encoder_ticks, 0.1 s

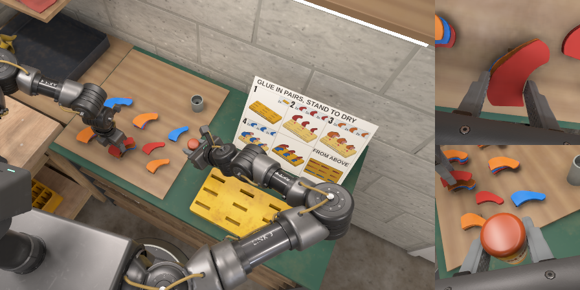R joints 96 53 -115 124 -20 -9 -94, 499 -147 158, 33 69 -64, 90 -43 0, 39. L joints 96 19 -114 109 -67 -2 -16, 468 140 60, 0 0 -100, -27 -96 0, 45. Torso joints 774. Base. Camera 75 -356 1116, 43 12 -90, 29 -96 1
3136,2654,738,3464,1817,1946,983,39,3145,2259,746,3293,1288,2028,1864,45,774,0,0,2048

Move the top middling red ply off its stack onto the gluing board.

3133,2654,737,3462,1819,1945,980,29,3153,2244,765,3312,1271,2036,1962,39,776,0,0,2048
